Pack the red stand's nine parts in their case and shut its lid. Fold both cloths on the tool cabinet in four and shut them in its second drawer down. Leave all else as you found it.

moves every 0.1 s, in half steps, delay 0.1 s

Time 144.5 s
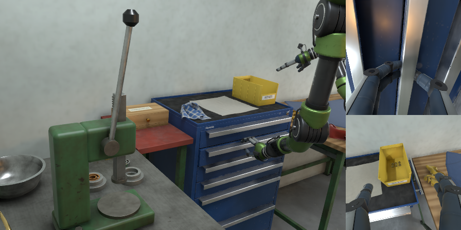C519 R665575687468564569591500543126t500425646i512574647m488574647e714593589 L604666631447503585502600497007t500514644i512489646m488489646e628597513

L508498486
L513498474
L523498461496500499500
L531498449
L537498439
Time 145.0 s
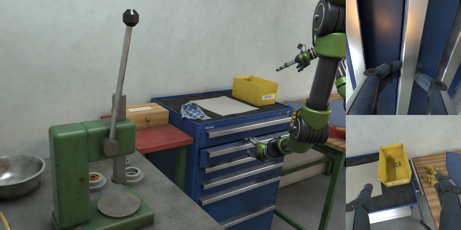C519 R665575687468564569590500543126t500425646i512574647m488574647e714593589 L605666629447503585502600497007t500514644i512489646m488489646e628597510

L540498433
L543496430
L543496430
L544496429
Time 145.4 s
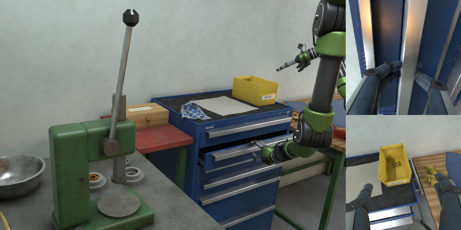C519 R665575687468564569590500543126t500425646i512574647m488574647e714593589 L611666620447504585502600497007t500514644i512489646m488489646e627598502

L544496429499500499500
L544496429
L544496429
L543496430
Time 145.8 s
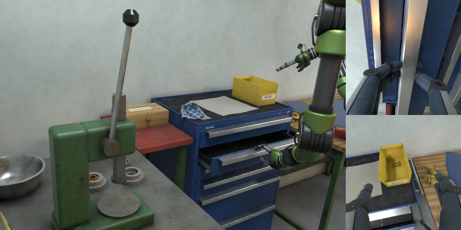C519 R665575687468564569590500543126t500425646i512574647m488574647e714593589 L617665609447503585502600497007t500514644i512489646m488490646e624597494

L540496433
L539494435
L539494438
L537494439
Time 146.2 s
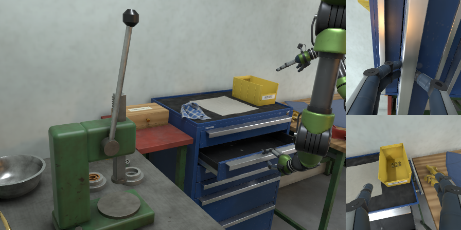C519 R665575687468564569590500543126t500425646i512574647m488574647e714593589 L624665599447503585502600497007t500514644i512490646m488490646e620597489

L536496441
L533496444
L532494448
L528494452
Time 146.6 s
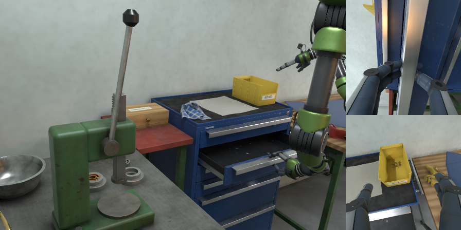C519 R665575687468564569590500543126t500425646i512574647m488574647e714593589 L629665590447503585502600497007t500515645i512490646m488490646e615596487

L527494457
L524496459
L521496462
L521494465
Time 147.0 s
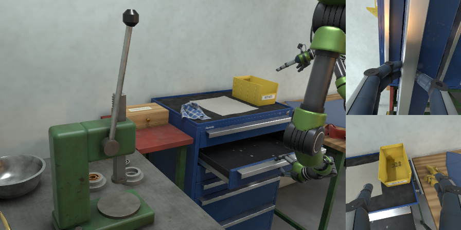C519 R665575687468564569591500543126t500425646i512574647m488574647e714593589 L633665583447503585502600497007t500515645i512491645m488491646e612595488

L519494468
L516494471
L515494475
L512496478
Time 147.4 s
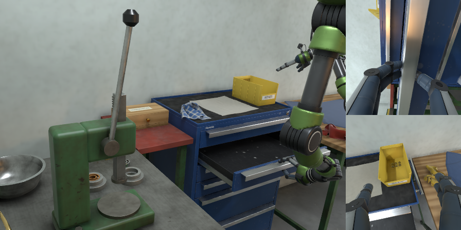C519 R665575687468564569591500543126t500425646i512574647m488574647e714593589 L636665578447503585501600497007t500515645i512491645m488491645e610595489

L509490484
Li500514494m500515493
L504490493
L503492494t500476489i500514494m500515493
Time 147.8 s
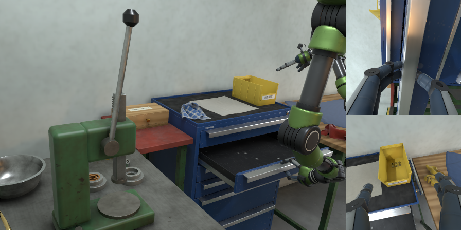C519 R665575687468564569591500543126t500425646i512574647m488574647e714593589 L638665576447503585502600497008t500516645i512491645m488491645e609595490

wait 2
L501498496t500481492i500511495m500511495
Lt500493498i500504499m500504499
Lt500501500i500499500m500499500
Lt500502500i500498500m500498500
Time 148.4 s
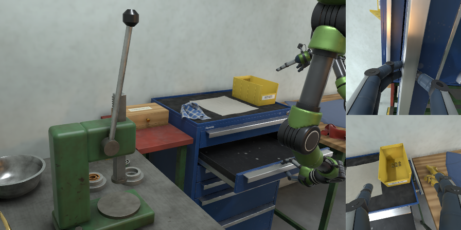C519 R665575687468564569590500543126t500425646i512574647m488574647e714593589 L638665576447503585501600498008t500517645i512491645m488491646e609595490

Lt500502500i500497500m500497500
Lt500502500i500496500m500496500
Lt500511500i500484501m500484501
Lt500519499i500479501m500479501
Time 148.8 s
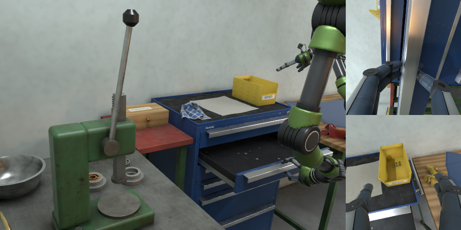C519 R665575686468564569590500543126t500425646i512574647m488574647e714593589 L638665576447504585502600496016t500522646i512489646m488488646e609595490

Lt500516499
Lt500505500
Lt500498500
Li500498500m500498500
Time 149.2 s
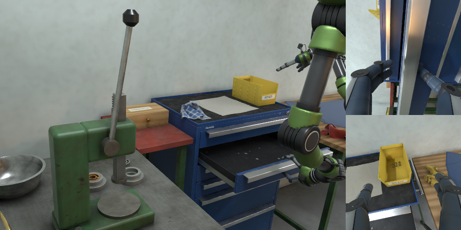C519 R665575686468564569590500543126t500425646i512574647m488574647e714593589 L638665576447505585502600496052t500538645i512469647m488469647e608595489

hold
hold
R500498492 L511498483t500508500i500491500m500491500
R499500483499498499500 L521496465t500516500i500483500m500483500
R496502472497496497500 L528486449500500497500t500518500i500481500m500481500
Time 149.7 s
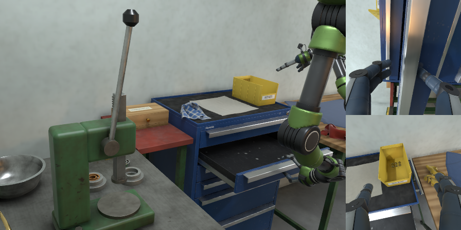C519 R665575686468564569591500543126t500425646i512574647m488574647e714593589 L638665575447505585502600496053t500536645i512466647m488466647e608595490

R494504462494494497500 L528470444497498492500
R493504458494492497500 L512442454492498482500
R493504455494492497500 L496416469488498472500
R493504455494492497500 L481396482483498465500
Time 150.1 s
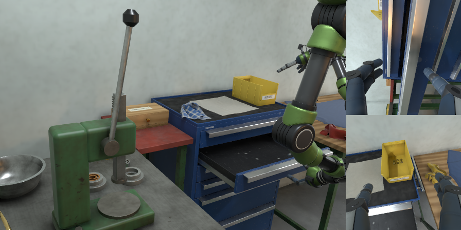C519 R664576682467566567589500545126t500425646i512574647m488574647e714593587 L642661567447508585506600494088t500553645i512448647m488448647e603594491

R493504455494492497500 L473388491483496462500
R491506456494492497500 L465392503487494461500
R491506456494492497500 L457402517491490462500
R490506458494492497500 L449416532497486462500
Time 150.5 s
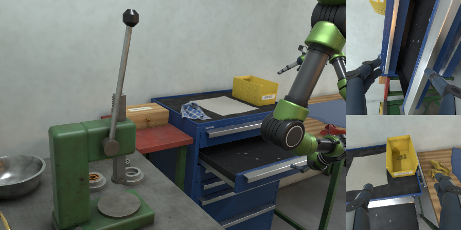C519 R663577675465569563587500549126t500425646i512574647m488574647e714594584 L638645566449527582526595485089t500554645i512447647m488447647e591588481

R488508457493494496500 L441426543500482462500
R486510459494496495500 L435432549503480462500
R484510461494496495500 L431434551503480462500
R483510462494496495500 L430434552504480463500
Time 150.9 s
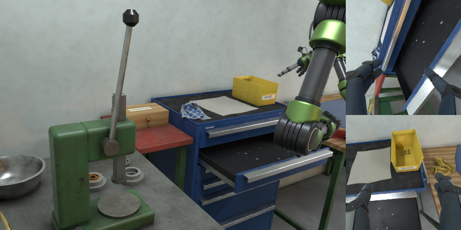C519 R661578668464572560586500552126t500425646i512574647m488574647e714595582 L629634571450541576548587485089t500554645i512447647m488447647e598584463

R482512461494498495500 L431436554504480463500
R482514461494498495500 L430436555504478463500
R480514463494498495500 L428438554503478462500
R480512463494496495500 L428436554503480462500
